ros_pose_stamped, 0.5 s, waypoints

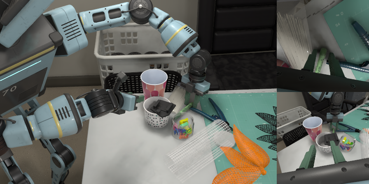R 511 230 210, -13 87 -48, 97 22 12, 38. L 552 522 15, -1 -17 -99, 100 1 -1, 31. Camera 1152 -415 957, -54 56 -62, 73 68 -2
right_pose: {position: {x: 0.5105, y: 0.2300, z: 0.2102}, orientation: {x: -0.513, y: -0.691, z: -0.358, w: 0.362}}
right_gripper: {position: 0.0384}
left_pose: {position: {x: 0.5517, y: 0.5222, z: 0.0151}, orientation: {x: 0.699, y: 0.710, z: -0.064, w: 0.058}}
left_gripper: {position: 0.0313}

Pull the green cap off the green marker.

right_pose: {position: {x: 0.5103, y: 0.2298, z: 0.2103}, orientation: {x: -0.513, y: -0.691, z: -0.358, w: 0.362}}
left_pose: {position: {x: 0.5510, y: 0.5215, z: 0.0151}, orientation: {x: 0.699, y: 0.710, z: -0.063, w: 0.058}}
left_gripper: {position: 0.0003}
